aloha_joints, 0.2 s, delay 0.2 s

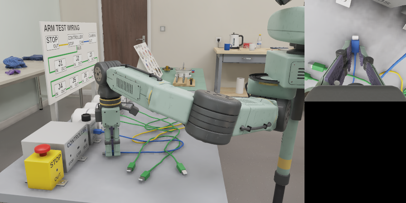R joints -63 101 81 104 -104 -96 -61, 701 77 19, 0 0 -100, 31 -95 0, 15. Torso joints 578. Base. Camera 461 804 398, 15 -95 -28, -99 -15 0
[-1.096, 1.771, 1.417, 1.823, -1.807, -1.668, -1.066, 0.13, 0.578, 0.000, 0.000, 0.000]

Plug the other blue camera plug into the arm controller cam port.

[-1.097, 1.775, 1.411, 1.818, -1.813, -1.674, -1.062, 0.00, 0.578, 0.000, 0.000, 0.000]
